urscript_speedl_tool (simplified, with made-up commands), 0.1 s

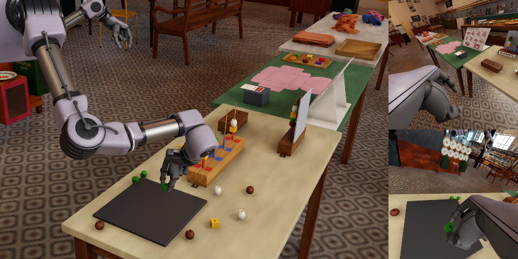R -41 727 1129, -22 97 -11, -35 2 94, 7, tips 14 31 124, 22 62 125, 5 44 63, -12 42 56, -27 39 52. L -286 524 1942, 23 93 -30, -70 -6 -71, 18, tips 15 -24 124, 22 -69 126, 5 -44 74, -11 -40 66, -27 -38 59. Base. Camera 857, 2 43 90, 100 -6 0

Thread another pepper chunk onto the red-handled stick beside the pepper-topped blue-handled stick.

right: speedl(in_tool([-0.128, 0.121, -0.141, -0.06, 0.02, 0.44]), a=5)
right: rq_move(255)
right: set_thumb([0.000, 0.000, 0.000])
right: set_index([0.000, 0.000, 0.000])
right: set_middle([0.000, 0.000, 0.000])
right: set_ring([0.000, 0.000, 0.000])
right: set_little([0.000, 0.000, 0.000])
left: speedl(in_tool([0.000, 0.000, 0.000, 0.00, 0.00, 0.00]), a=5)
left: rq_move(208)
left: set_thumb([0.000, 0.000, 0.000])
left: set_index([0.000, 0.000, 0.000])
left: set_middle([0.000, 0.000, 0.000])
left: set_ring([0.000, 0.000, 0.000])
left: set_little([0.000, 0.000, 0.000])
set_base([0.000, 0.000, 0.00])
